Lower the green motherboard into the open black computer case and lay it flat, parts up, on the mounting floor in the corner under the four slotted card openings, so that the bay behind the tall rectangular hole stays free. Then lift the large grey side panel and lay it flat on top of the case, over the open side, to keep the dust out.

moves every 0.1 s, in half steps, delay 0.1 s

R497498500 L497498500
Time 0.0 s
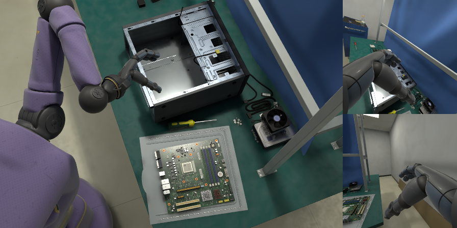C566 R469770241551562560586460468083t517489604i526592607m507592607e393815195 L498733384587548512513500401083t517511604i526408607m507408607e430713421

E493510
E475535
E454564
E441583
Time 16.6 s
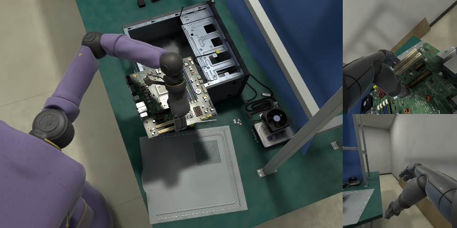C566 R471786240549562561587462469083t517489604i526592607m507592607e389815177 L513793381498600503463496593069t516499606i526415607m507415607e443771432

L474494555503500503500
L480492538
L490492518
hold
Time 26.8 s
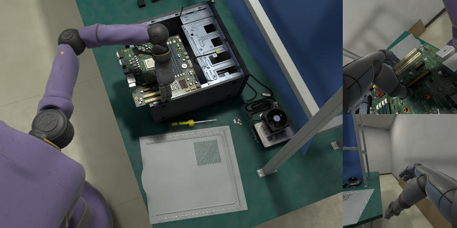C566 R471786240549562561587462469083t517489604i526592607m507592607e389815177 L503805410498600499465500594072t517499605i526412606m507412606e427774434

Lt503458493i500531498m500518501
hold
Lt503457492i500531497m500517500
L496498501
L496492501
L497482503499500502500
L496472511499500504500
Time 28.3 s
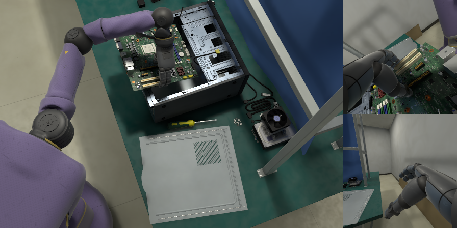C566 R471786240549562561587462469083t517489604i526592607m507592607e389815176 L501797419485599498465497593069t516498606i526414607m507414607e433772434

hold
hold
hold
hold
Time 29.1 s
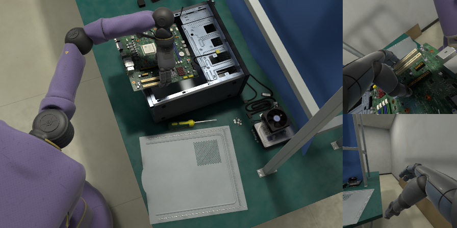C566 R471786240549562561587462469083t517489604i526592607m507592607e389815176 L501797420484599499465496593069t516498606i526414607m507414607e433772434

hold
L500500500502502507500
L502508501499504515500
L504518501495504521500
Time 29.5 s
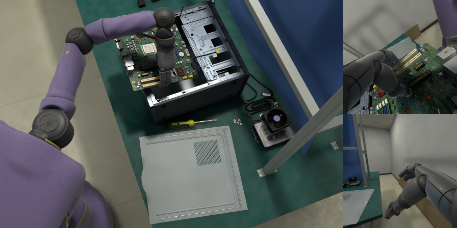C566 R471786240549562561587462469083t517489604i526592607m507592607e389815176 L501798420479598497466495594069t516498606i526414607m507414607e435771433

L505522504493506527500
L507524505491508531500
L511524504492506529500
L517522506496504518500
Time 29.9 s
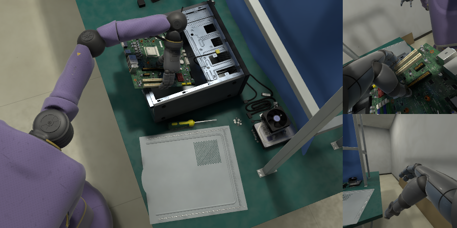C566 R471786240549562561587462469083t517489604i526592607m507592607e389815177 L503805421459591490471497596069t515498606i526414607m507414607e447771430

L524520509500502506500
L530518511502500501500t506458492
L532516511503500497500
L532514511501500496500
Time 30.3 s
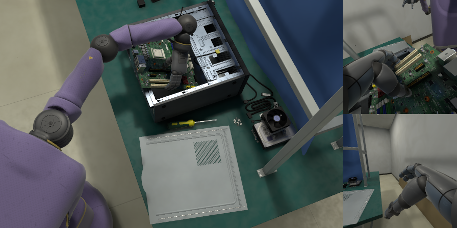C566 R471786240549562561587462469083t517489604i526592607m507592607e389815176 L509810423458590489472499596069t515498606i526414607m507414607e456772427

L533514510501500496500
L531520509505500493500
L523526506507500492500
L513532500510500489500t507458491
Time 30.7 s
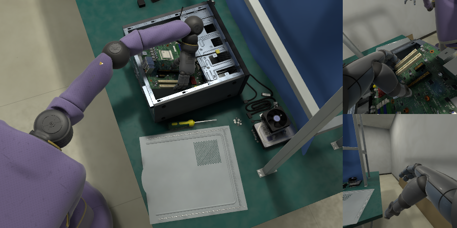C566 R471786240549562561587462469083t517489604i526592607m507592607e389815176 L517816425462592489472500596069t515498606i526414607m507414607e465773422

L504538495512498483500
L498540493513498481500
L496538492513500481500
L497540490513500481500
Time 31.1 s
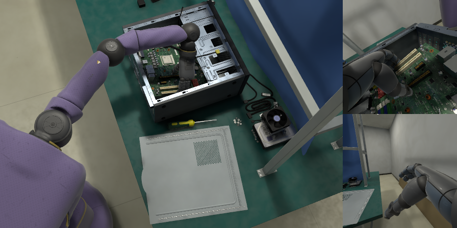C566 R471786240549562561587462469083t517489604i526592607m507592607e388815176 L518827424474597495471497596069t518498606i526414607m507414607e457773426

L498540489513498481500
L498538489514496479500
L496534488512494477500e462498516
L494528487509494480500e467502514
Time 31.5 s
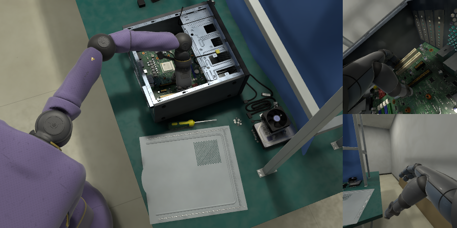C566 R471786240549562561587462469083t517489604i526592607m507592607e389815176 L518837422490599502467494594069t518498606i526414607m507414607e449772430

L495520485507496486500t502458492
L493516489508496490500
L491514490506498494500
L494506494
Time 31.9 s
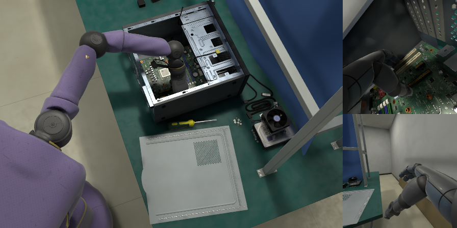C566 R471786240549562561587462469083t517489604i526592607m507592607e389815176 L517843420499600505464495593069t518498606i526414607m507414607e444772431

L495502496
L496498499
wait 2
L498498499
L498500499
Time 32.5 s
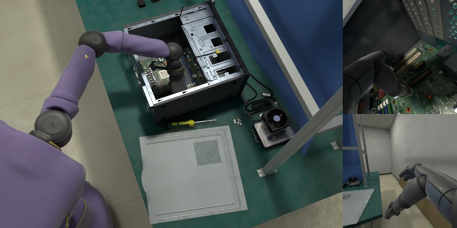C566 R471786240549562561587462469083t517489604i526592607m507592607e389815176 L516844419499600505464495593069t518498606i526414607m507414607e444772431

Lt501458492
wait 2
L497504501502500501500t500478499i500516500m500509500
L497502501t501500500i500501500m500501500
Lt500502500i500498500m500498500
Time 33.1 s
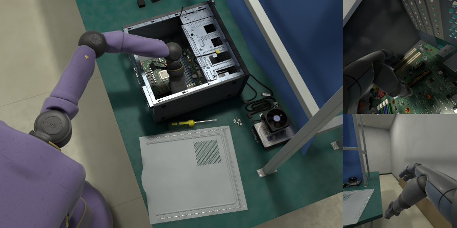C566 R471786240549562561587462469083t517489604i526592607m507592607e389815177 L516844419500600504464496593071t518499606i526413606m507413606e445772431

L498502499t500504499i500496500m500496500
Lt500511497i500495500m500495500
Lt500515496i500496500
Lt500511498i500498500
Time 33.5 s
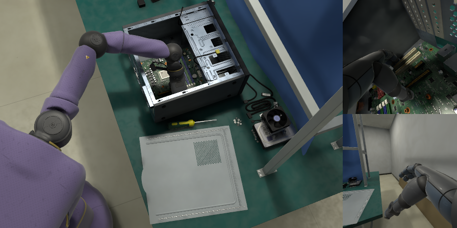C566 R471786240549562561587462469083t517489604i526592607m507592607e389815177 L516845419499600505464495593083t518510603i526408606m507408606e445772431

Lt499501501
Lt499495502
Li500502500m500502500
Lt500496501i500503500m500503500
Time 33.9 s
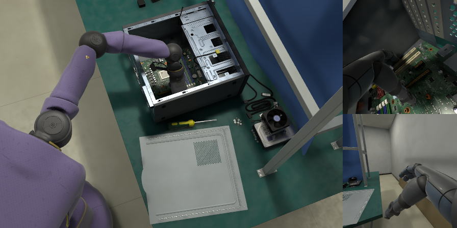C566 R471786240549562561587462469083t517489604i526592607m507592607e389815177 L517844419499600506464494593083t517510604i526409606m507409606e445772431

L498494499
L498494499496500499500
L496492501494504498500
L494490500491510497500
L492488499484514497500
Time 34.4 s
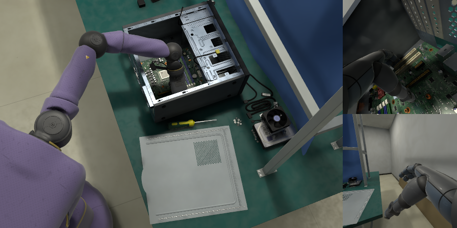C566 R471786240549562561587462469083t517489604i526592607m507592607e389815177 L516844420500600503466498594082t517508605i526410606m507410606e445772431

L490488499482514496500
L490488499482514496500
L489488500482516496500
L492486499482516496500
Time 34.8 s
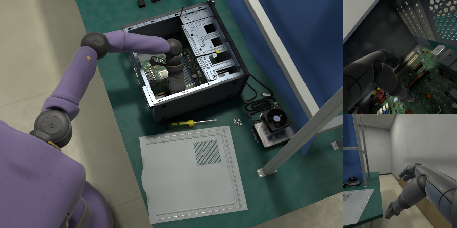C566 R471786240549562561587462469083t517489604i526592607m507592607e389815177 L515842419502599489477511597082t517508605i526411606m507411606e447773430

L492488499484514497500
L494490500488510498500
L496494499492506497500
L496496499
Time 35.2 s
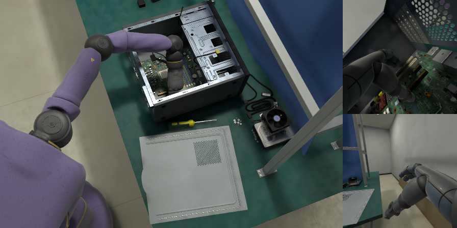C566 R471786240549562561587462469083t517489604i526592607m507592607e389815177 L514840419503598478486522597082t517508605i526411606m507411606e450774429

hold
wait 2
L499496497t500492501i500512500m500512500
L501498492
L504500489t499493501i500505500m500505500
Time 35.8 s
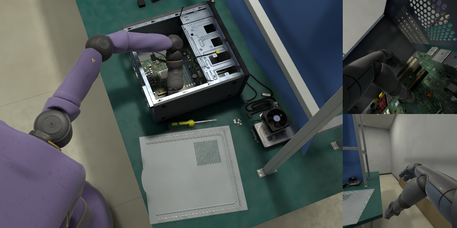C566 R471786240549562561587462469083t517489604i526592607m507592607e389815177 L514840419504597478487523596072t517504605i526417607m507417607e450774429

L505500485t499498500i500501500m500499500
L507498481500502500500t499489501i500505500m500502500
L507500481t500474501i500516499m500508500
L506500483t501460497i500525496m500513499
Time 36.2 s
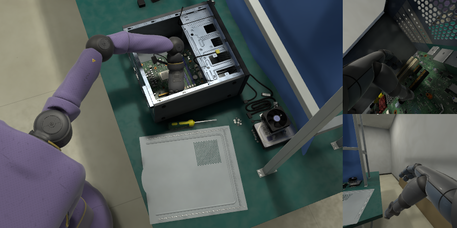C566 R471786240549562561587462469083t517489604i526592607m507592607e389815177 L515841416503598478487522597058t517498606i526424607m507424607e451774429

L505498487t502464495i500522495m500510499
L504494489498500499500t499509498i500492500m500492500
Lt499514498
L500494487t499515498
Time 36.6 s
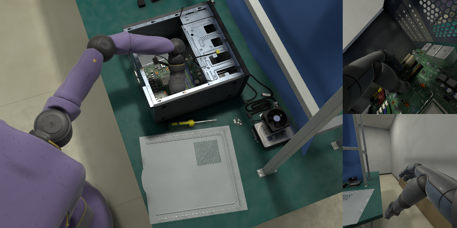C566 R471786240549562561587462469083t517489604i526592607m507592607e389815176 L516841414503597478487522597050t518494606i526428606m507428606e451774429

R498498499 L499496497t498509499
Lt499502500
L498496499t500497501
Lt501493501i500505501m500505501
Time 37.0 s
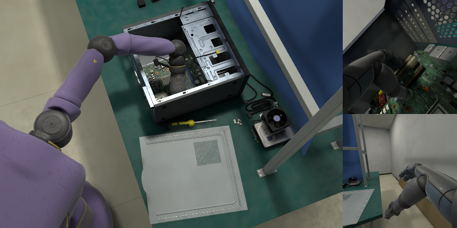C566 R471786240549562561587462469083t517489604i526592607m507592607e389815177 L516841414503597477487523597061t516500605i526423606m507423606e452774429

R496498499 L494490504t501493500i500505500m500505500
L492482512t500495500i500505500m500505500
L490474522502498501500t500498500i500501500m500501500
L491470531502496501500t500491500i500507499m500504500
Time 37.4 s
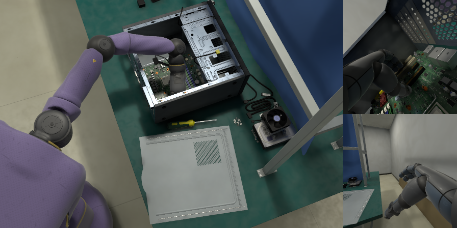C566 R471786240549562561587462469083t517489604i526592607m507592607e389815177 L515839416503597478487523597050t517493605i526428606m507428606e450774429

L492470540502492501500t500497500i500501500m500501500
L491474543504490501500t500491500i500506499m500503500
L493482538504490501500t500502500i500498500m500498500
L494488528503492499500
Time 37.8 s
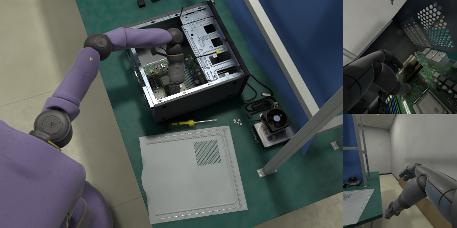C566 R471786240549562561587462469083t517489604i526592607m507592607e389815176 L514834425504598480481520596040t517487606i526432606m507432606e448773430

L497492514
L497494503502500501500
hold
L498496499500500500500
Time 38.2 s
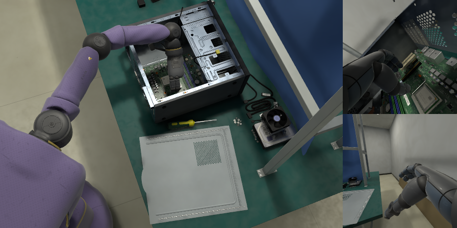C566 R471786240549562561587462469083t517489604i526592607m507592607e389815176 L514833428504598481479519596046t517490605i526429606m507429606e448773430

L498496499
hold
R496490499e498490499 L498490499e503496499
R496480501e494476498 L498480499e502484501
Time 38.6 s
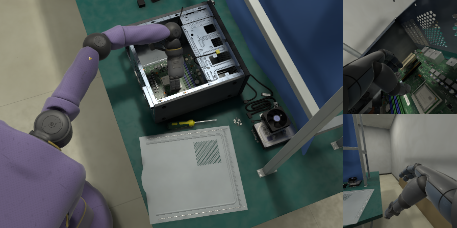C566 R471786240549562561587462469083t517489604i526592607m507592607e389815176 L514833428504598481478519596046t517490605i526429606m507429606e448773430

R496470501e492464499 L496470499e502470501
R496462501e489456500 L496462499e502462501
R496454499e489448500 L498454499501500498500e502458501
R496446499e494442500 L498444499e500454500
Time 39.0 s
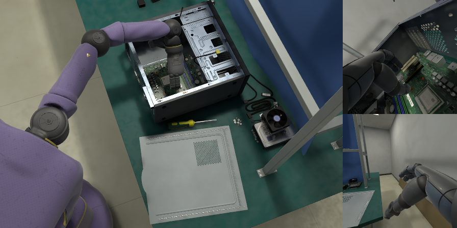C566 R470777240549562561587462469083t517489604i526592607m507592607e387805176 L514824428505598481478519596046t517490605i526429606m507429606e447765431

R496446499e496444501 L496444499e500456500
R498452499501500498500e493450502 L496452499e503460499
R498456499e490454503 L498456499e504462499
R498458499e492456504 L498456499e504464499
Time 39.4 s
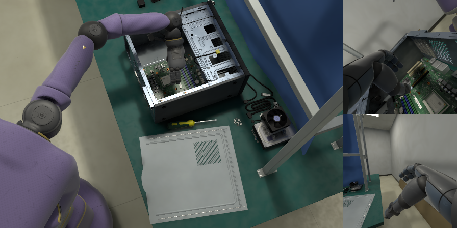C566 R470768241550562561587461469083t517489604i526592607m507592607e385793176 L514815428505598481479519596046t517490605i526429606m507429606e447755431

R496460499e492456506 L498458499e503464499
R496458499e492456504 L498456499e503462499
R496460499e494456504 L499458497e503464499
R498462499e494458504 L497460497e503466499
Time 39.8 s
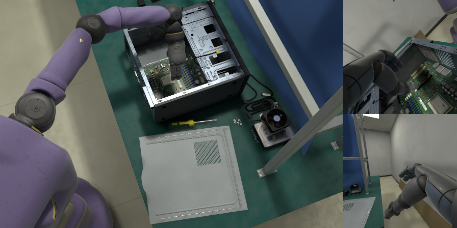C566 R470759240550562561587461468083t517489604i526592607m507592607e383783177 L514806428505598481478519596046t517490605i526429606m507429606e446747431

R498462499e492458504 L498460499e503466497
R496460499e494458504 L496458499e503466497
R497460497e494456504 L499458497e503464497
R498460499e494456504 L498458499e503464497
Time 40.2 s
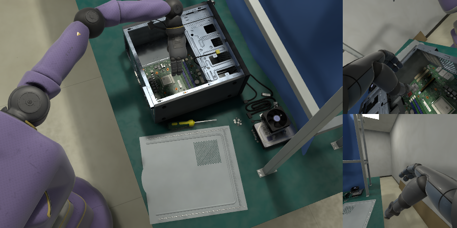C566 R470750240550562561587461469083t517489604i526592607m507592607e381774178 L514797428505598481479519596046t517490605i526429606m507429606e446739431

R498460499e496456505 L496458499e503466497
R498460499500500500500e496456505 L496458499e503466497
R496458499e495456502 L498458499500500500500e505464498
R496458499e497454503 L498456499e505464498
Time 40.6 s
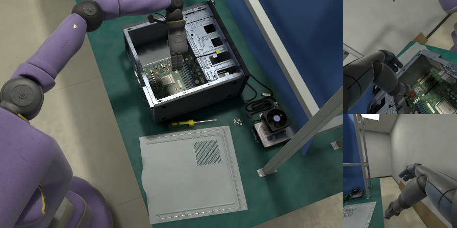C566 R470742240549562561587462469083t517489604i526592607m507592607e380764178 L514789428505598481479519596046t517490605i526429606m507429606e447731431

R499458497e497454503 L496458499e503464497
R499458497e497456503 L496458499e503464497
R496464499e495458502 L499462497e506468496
R496474499e492464504 L499470497e506472494
